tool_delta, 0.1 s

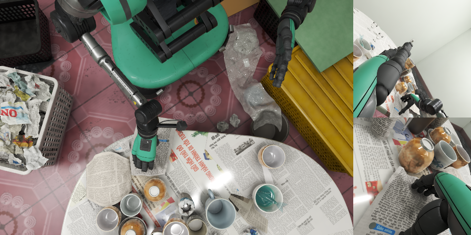R -81 961 19, 0 100 -3, -19 -3 -98, 93, tips 14 -7 124, 21 101 125, 4 101 125, -12 101 122, -28 101 104. L 227 712 290, -93 -9 -35, -35 2 94, 28, tips 55 -104 74, 26 -141 100, 5 -153 102, -17 -145 97, -39 -121 87. Camera 1375, 0 99 15, 100 0 0

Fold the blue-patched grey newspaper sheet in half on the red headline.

R502498503500500499499t501501500i500499500m500500500r500500500l500501500 L494497503499497503501t500500500i501497497m500500500r500500500l499498497
